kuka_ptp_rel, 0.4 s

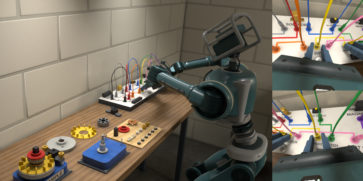R joints 104 67 -113 108 59 -34 44, 581 -288 871, 74 22 -63, 28 -96 -1, 26. L joints 100 -9 -108 73 53 -61 85, 579 -158 874, 74 -19 -65, -26 -97 -1, 26. Torso joints 264. Base. Camera -257 1491 1523, 45 -83 -34, -87 -49 6

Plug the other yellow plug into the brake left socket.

R: PTP_REL {A1 6.50, A2 10.33, A3 1.80, A4 11.80, A5 4.58, A6 -7.81, A7 -4.19}
R: GRIP(36.8)
L: PTP_REL {A1 7.14, A2 3.18, A3 2.69, A4 13.81, A5 2.56, A6 -7.36, A7 6.83}
L: GRIP(36.8)
